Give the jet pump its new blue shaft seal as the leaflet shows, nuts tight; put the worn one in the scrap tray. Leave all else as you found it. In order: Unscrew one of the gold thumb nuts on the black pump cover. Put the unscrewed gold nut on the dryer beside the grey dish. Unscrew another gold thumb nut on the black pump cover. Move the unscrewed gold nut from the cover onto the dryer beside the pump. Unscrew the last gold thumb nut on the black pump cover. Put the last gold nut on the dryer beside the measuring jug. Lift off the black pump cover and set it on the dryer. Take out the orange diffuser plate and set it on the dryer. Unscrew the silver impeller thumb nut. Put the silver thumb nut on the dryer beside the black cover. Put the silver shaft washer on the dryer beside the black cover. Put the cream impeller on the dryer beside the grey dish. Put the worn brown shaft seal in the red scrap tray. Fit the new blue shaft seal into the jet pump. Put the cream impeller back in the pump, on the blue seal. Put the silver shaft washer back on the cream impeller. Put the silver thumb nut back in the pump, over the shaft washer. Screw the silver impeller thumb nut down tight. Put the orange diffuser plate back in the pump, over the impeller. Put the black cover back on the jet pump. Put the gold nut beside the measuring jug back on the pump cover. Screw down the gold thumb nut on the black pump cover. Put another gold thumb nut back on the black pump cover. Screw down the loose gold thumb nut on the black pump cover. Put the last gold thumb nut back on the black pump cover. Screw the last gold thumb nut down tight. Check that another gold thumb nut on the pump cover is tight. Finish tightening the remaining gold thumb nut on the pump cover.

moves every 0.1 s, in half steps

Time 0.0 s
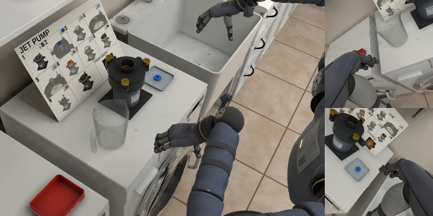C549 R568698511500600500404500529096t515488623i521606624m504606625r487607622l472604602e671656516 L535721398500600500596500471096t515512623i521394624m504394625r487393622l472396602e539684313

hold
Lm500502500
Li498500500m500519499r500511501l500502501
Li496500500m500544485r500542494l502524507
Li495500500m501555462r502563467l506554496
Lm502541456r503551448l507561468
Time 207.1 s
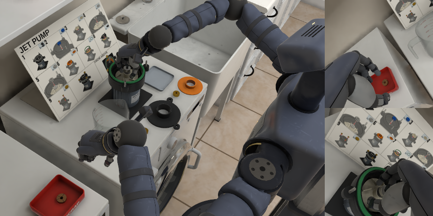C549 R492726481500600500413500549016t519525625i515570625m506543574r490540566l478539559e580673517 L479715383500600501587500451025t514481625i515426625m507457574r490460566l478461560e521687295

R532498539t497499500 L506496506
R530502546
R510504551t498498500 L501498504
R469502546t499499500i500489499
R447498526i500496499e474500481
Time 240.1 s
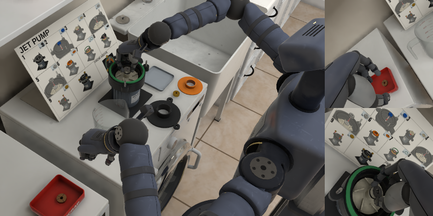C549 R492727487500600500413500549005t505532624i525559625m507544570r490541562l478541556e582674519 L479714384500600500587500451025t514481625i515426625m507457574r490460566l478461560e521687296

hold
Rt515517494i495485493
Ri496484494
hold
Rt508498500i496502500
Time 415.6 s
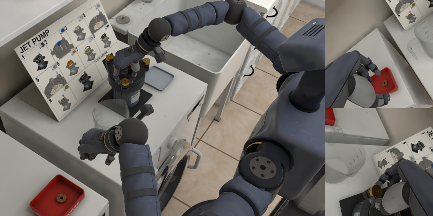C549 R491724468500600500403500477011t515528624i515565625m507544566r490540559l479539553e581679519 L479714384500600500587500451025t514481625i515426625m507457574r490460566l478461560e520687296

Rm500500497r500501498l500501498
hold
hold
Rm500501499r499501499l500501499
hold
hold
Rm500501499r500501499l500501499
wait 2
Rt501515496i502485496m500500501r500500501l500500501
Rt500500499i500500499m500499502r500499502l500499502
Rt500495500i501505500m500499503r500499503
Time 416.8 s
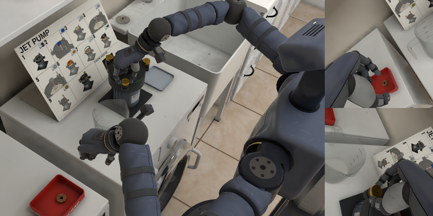C549 R491723468500600500403500477012t515528624i515565625m507545563r490541557l478541552e581679519 L479714384500600500587500451025t514481625i515426625m507457574r490460566l478461560e520687296

Rt496496500i505504500m500500503l501499502
Rt489500500i510501500r500500502
Rt485505500i514495500m500500502r500500502l501500502
Rt487508500i512493500m500500502
Rt496510500i505491499
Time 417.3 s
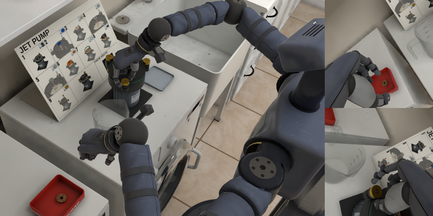C549 R491723468500600500403500476011t501528625i530564625m507544567r490541561l479540554e581679519 L479714384500600500587500451025t514481625i515426625m507457574r490460566l478461560e520687296

Rt506513499i496487497r500500501
Rt513517498i491483495m500500501l500500501
Rt516512499i492487496r500500501
hold
Rt515512498m500500501
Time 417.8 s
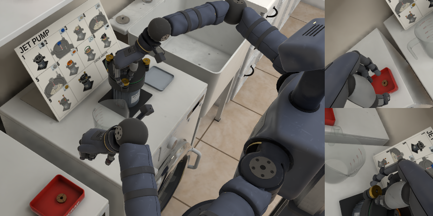C549 R491723468500600500403500477004t503533625i528559625m507545569r490541562l478540555e581679519 L479714384500600500587500451025t514481625i515426625m507457574r490460566l478461560e520687296

Rt515513496i493487494
Rt516514495r500500501
Rt516515494i493486493
Rt516516495
Rt516517495i495485494
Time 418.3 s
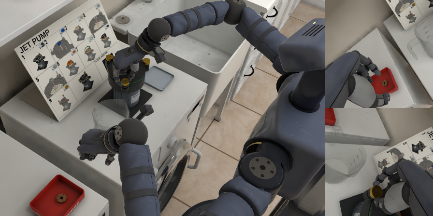C549 R491724467500600500403500476007t505531624i521562625m507545569r490541563l478540556e581679519 L479714384500600500587500451025t514481625i515426625m507457574r490460566l478461560e520687296

Rt516518495
Rt512498501i495502501
Rt513496501i498505500
Rt509494500i499506500
Rt502496500i501504500
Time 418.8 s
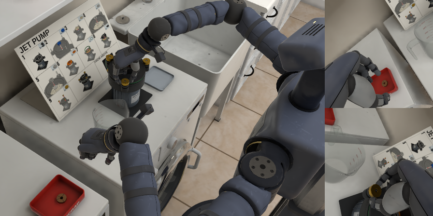C549 R491724468500600500403500476015t516526625i515567625m507545569r490541563l478540556e581679519 L479714384500600500587500451025t514481625i515426625m507457574r490460566l478461560e520687296

Rt492499500i507501500
Rt486503500i514497500
Rt484508500i515493500
Rt491509500i509492500
Rt501512499i500489498
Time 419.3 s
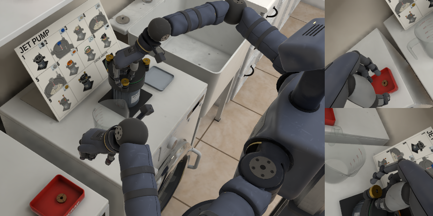C549 R491723468500600500403500476009t499530625i531563626m507545569r490541563l478540556e581679519 L479714384500600500587500451025t514481625i515426625m507457574r490460566l478461560e520687296

Rt511516498i493484495
Rt513517497i491483494
Rt515512499i492487496
Rt515512498i493487495
Rt515512497i493487494
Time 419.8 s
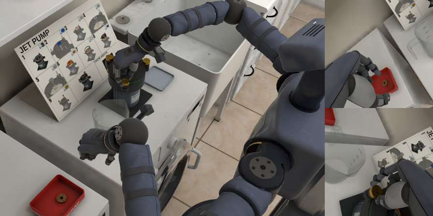C549 R491723468500600500403500477004t502533625i527559626m507545569r490541563l478540556e581679519 L479714384500600500587500451025t514481625i515426625m507457574r490460566l478461560e520687296

Rt516514496
Rt516515495i493486493
Rt516516495
Rt517517495i495485494
Rt517517494
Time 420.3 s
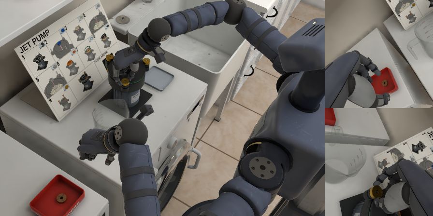C549 R491724467500600500403500476007t504531624i520562625m507545569r490541563l478540556e581679519 L479714384500600500587500451025t514481625i515426625m507457574r490460566l478461560e520687296

Rt517518494
Rt512513497i499488496
Rt512503500i498498499
Rt513495501i497507500
Rt512495501
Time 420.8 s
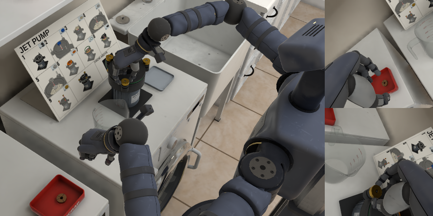C549 R491724468500600500403500476015t513526625i516567625m507545569r490541563l478540556e581679519 L479714384500600500587500451025t514481625i515426625m507457574r490460566l478461560e520687296

hold
Rt500498500
Rt499499500
Rt500501500
Rt500501500m500500502r500500501
Rt499500500r500500502l500500502
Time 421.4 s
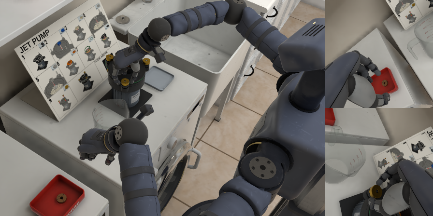C549 R491724468500600500403500477018t516524625i515569625m507545569r490541563l478541556e581679519 L479714384500600500587500451025t514481625i515426625m507457574r490460566l478461560e520687296

hold
Rt499493500i500506500m499500502r500500502
Rt500489500i500511500l500500501
Rt500490500m500500502r500499501
hold
Rm500499501l500499501
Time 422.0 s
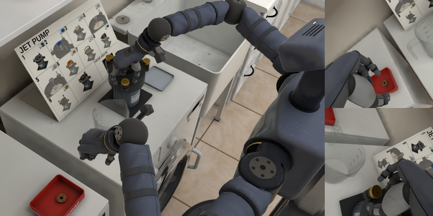C549 R491724468500600500403500476034t515513625i515580625m506544574r490540566l478540558e581679519 L479714384500600500587500451025t514481625i515426625m507457574r490460566l478461560e520687296

Rm500499501
hold
Rl501500501
hold
Rl501500501
R500490500
R500468500e500480497
R504450504e504470499
R518446513500506500500e520470509
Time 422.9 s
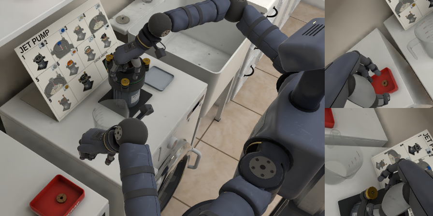C549 R491718468500600500403500477034t515513625i515580625m506543574r490540566l479539560e582675519 L479714384500600500587500451025t514481625i515426625m507457574r490460566l478461560e520687296

R532456525500510500500e531476518
R540476533500516500500
R549494542500520500500
R562500554499522499500
R575500564499524499500
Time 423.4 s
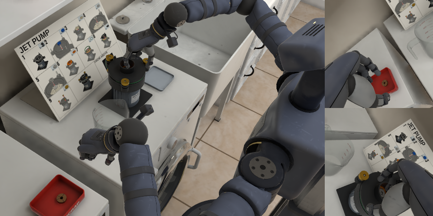C549 R503712478500600500400500492034t515513625i515580625m506543574r490540566l479539560e594672526 L479714384500600500587500451025t514481625i515426625m507457574r490460566l478461560e520687296

R583500570500526500500e590498539
R586500570500526500500e593498533
R585500568501526499500e594504529
R582502568500526497500e594508523
R580504570500526497500
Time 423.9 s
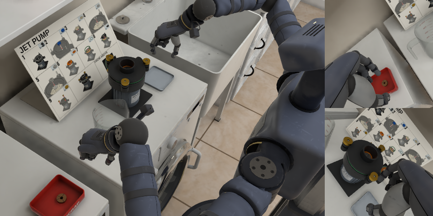C549 R525712496499600500401499516034t515513625i515580625m506543574r490540566l479539560e619673535 L479714384500600500587500451025t514481625i515426625m507457574r490460566l478461560e520687296

R583504570499526499500
R583506570500524500500
R583506570501524499500
R582506568501526499500
R575504564500524497500
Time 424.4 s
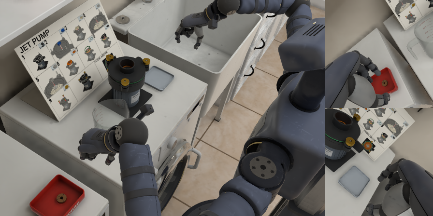C549 R548714515499600500408499539034t515513625i515580625m506543574r490540566l479539560e645679536 L479714384500600500587500451025t514481625i515426625m507457574r490460566l478461560e520687296

R561504549500520497500
R543504536500514500500
R524502522500508500500
R510500510
R503500503
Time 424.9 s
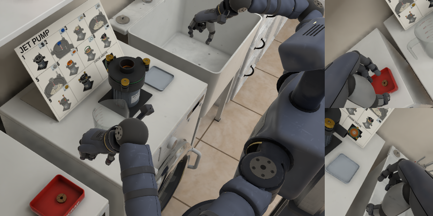C549 R558714524500600500413500549034t515513625i515580625m506543574r490540566l479539560e656683533 L479714384500600500587500451025t514481625i515426625m507457574r490460566l478461560e520687296

hold
hold
hold
hold
hold
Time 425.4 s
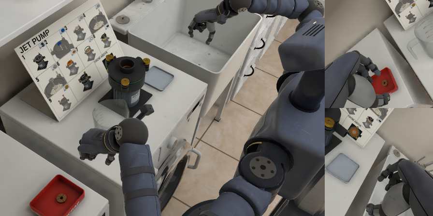C549 R558714524500600500413500549034t515513625i515580625m506543574r490540566l479539560e656683533 L479714384500600500587500451025t514481625i515426625m507457574r490460566l478461560e520687296

hold
hold
hold
hold
hold
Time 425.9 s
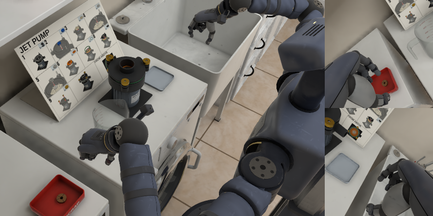C549 R558714524500600500413500549034t515513625i515580625m506543574r490540566l479539560e656683533 L479714384500600500587500451025t514481625i515426625m507457574r490460566l478461560e520687296

done
